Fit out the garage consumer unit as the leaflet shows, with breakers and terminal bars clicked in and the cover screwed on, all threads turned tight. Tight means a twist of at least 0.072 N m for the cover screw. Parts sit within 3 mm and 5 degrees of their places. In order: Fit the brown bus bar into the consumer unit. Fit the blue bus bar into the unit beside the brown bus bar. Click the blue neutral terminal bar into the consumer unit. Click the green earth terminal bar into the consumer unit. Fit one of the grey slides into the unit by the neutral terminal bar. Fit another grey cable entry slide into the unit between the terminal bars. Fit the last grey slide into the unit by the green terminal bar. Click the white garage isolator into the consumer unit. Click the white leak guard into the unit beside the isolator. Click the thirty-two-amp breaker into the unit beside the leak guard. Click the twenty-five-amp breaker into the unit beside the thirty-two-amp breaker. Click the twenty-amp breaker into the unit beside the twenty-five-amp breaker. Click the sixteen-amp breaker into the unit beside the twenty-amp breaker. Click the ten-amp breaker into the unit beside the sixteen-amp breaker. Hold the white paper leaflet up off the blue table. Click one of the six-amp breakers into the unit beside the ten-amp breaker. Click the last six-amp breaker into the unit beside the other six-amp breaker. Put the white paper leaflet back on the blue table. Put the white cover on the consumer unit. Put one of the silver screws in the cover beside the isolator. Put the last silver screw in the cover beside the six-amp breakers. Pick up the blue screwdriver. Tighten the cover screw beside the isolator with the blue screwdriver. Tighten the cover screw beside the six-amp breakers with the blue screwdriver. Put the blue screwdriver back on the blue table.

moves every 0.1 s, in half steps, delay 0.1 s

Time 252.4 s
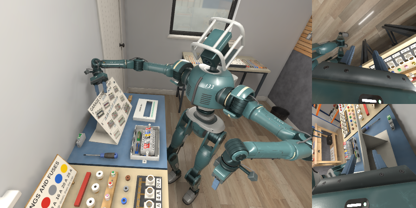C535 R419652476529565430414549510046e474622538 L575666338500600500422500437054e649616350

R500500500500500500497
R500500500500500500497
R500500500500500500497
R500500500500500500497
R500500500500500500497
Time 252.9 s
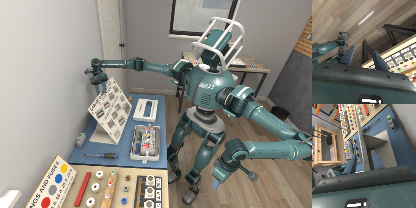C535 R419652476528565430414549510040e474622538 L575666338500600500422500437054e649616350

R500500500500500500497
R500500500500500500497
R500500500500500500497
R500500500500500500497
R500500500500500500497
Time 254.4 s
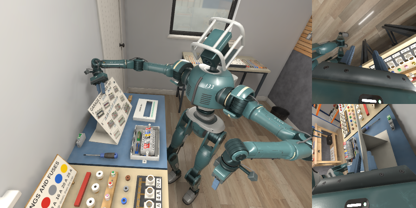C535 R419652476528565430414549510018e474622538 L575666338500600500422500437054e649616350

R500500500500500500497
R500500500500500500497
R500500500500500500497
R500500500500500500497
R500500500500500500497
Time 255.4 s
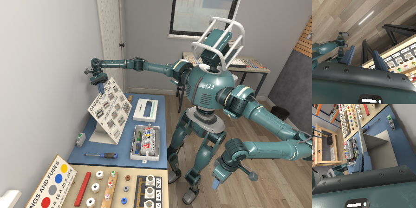C535 R419652476529565430414550510003e474622538 L575666338500600500422500437054e649616350

hold
R500484500 L491500493503486504509
R500466500500500500500 L482500487507472505500
R500440500e497472494 L473500480509458509500e491498497
R500418500 L464500473510444515500
R505396503 L457500468511436517500
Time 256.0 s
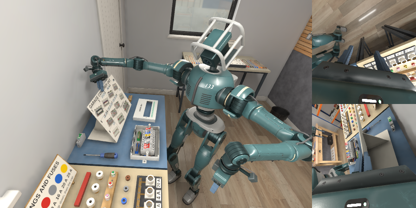C535 R419643476529565430414549510003e474617537 L570666335494600505440500420063e646616349

R512390512500498498500 L452500465509432519500
R532404538500494500500 L452500465505432521500
R556428562498488500500 L452500463503432522500
R572458584498486500500 L454498463499430522500
R574484588498484500500 L453498459497430521500
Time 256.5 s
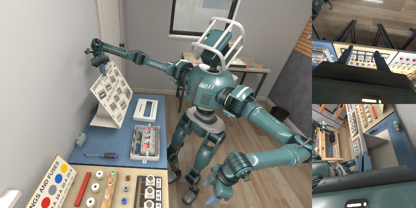C535 R428618486533565432413549505003e478611545 L557666324472596500502501400063e643617348

R569500578498486498500 L455498458495430521500
R559508566500488498500 L457498456493432519500
R542514548500490498500 L462498461491438518500e475494494
R525516529 L469498466490448514500
R512510512 L478498477491462509500
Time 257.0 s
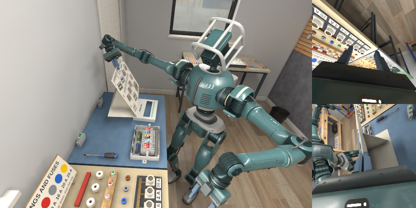C535 R443619504540565435413549495003e487615560 L546666313464589473560500420063e638617346

L487498484495474507500
R500500500 L495500491
hold
L500500500498500500500
hold
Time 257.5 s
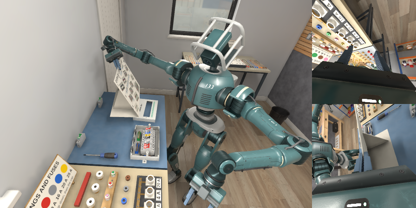C535 R444620505540565435413549495003e487615560 L543666310465587465572501430063e636617346

hold
hold
B500499495
B500498485
B501497474
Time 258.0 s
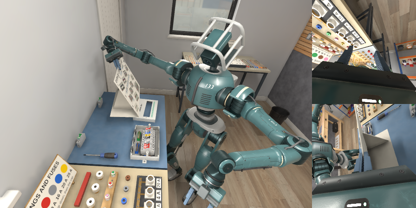C535 R444620506540565435413549496003e489615563 L541666311465587465571500429063e633617345

B501495463
B501493455
B501492446
B502492439
B502491432
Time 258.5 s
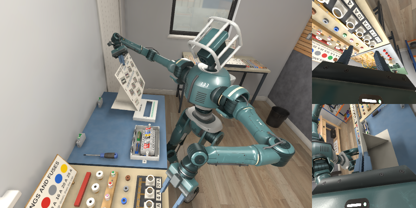C535 R450620537526565429414549513003e504615583 L508665326459587472556500417063e606617343

B502490427
R500498502500498498500 B501489425
B501489422
R502498500 B501489422
B502489424
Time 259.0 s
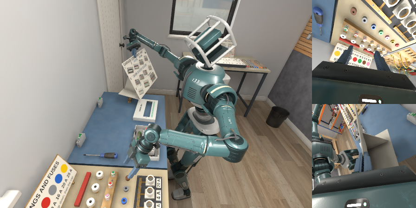C535 R468620576508565424420549534003e535615608 L469665358453587484532500405063e563617349

B502490427
B502490430
B501491435
B501492442
B501493450
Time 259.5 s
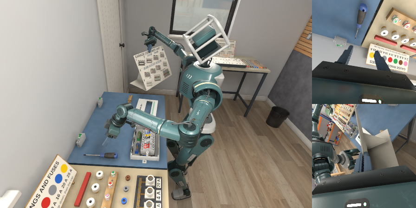C535 R496620610487565425432549554003e568615622 L438666399450587497506500400063e528617365

B501494460
B501496468
B501497478
B500499490
hold
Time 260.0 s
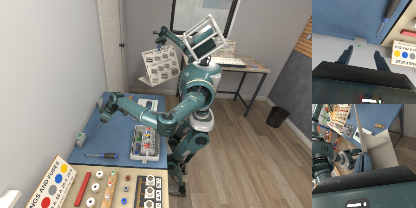C535 R512620623478565427440549563003e582615625 L428665421450587503493500400063e515617374

hold
hold
hold
hold
hold
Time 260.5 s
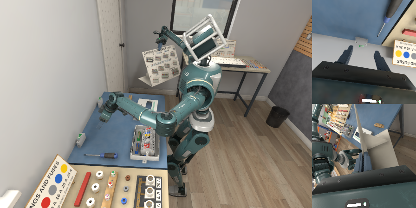C535 R512620622478565427440549562003e582615625 L428665421450587503493500400063e515617373

L496500501
L478500503
L455500507
L429500509
L408500510
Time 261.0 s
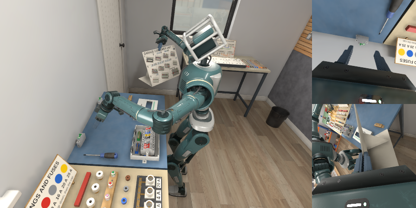C535 R512620622478565427440549562003e582615625 L416665422450587504493500400063e509617379

L397506512
L391518515
L403544513
L421568510
L450580506
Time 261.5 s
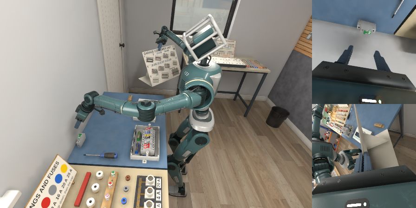C535 R512620622478565427440549562003e582615625 L392675425451587504493501400063e492623403

L474578504
L488560500
L494540499
L498520500
hold
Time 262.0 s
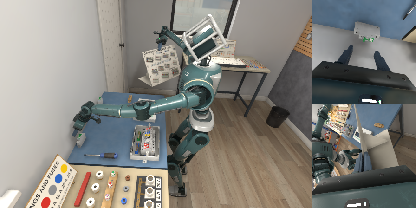C535 R512620622478565427440549562003e582615625 L389689425450587504493500400063e489630411

hold
hold
L502518498
L504538497500498502500
L504544497
L502540498
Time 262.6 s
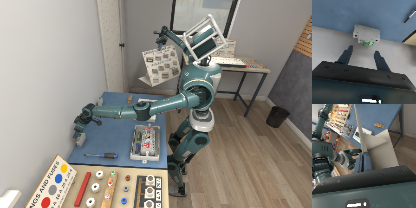C535 R512620622478565427440549562003e582615625 L389696425450586503494500400063e490633411

L500528500
L500516500
L500506500
hold
L500500500500500500460
